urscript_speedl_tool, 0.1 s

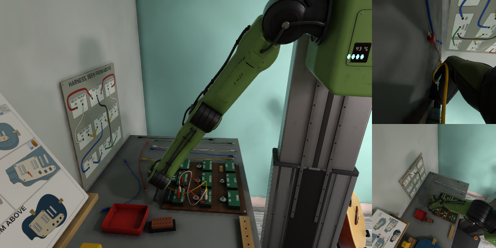R -108 609 902, 43 55 71, -81 -11 57, 2, tips 17 34 105, 18 57 108, 7 44 74, -10 40 65. Base. Camera 1412, -1 38 92, 100 2 0

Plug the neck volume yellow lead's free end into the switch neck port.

speedl(in_tool([0.000, 0.000, 0.000, 0.00, 0.00, 0.00]), a=5)
rq_move(255)
set_thumb([0.000, 0.000, 0.000])
set_index([0.000, 0.000, 0.000])
set_middle([0.000, 0.000, 0.000])
set_ring([0.000, 0.000, 0.000])
set_base([0.000, 0.000, 0.00])
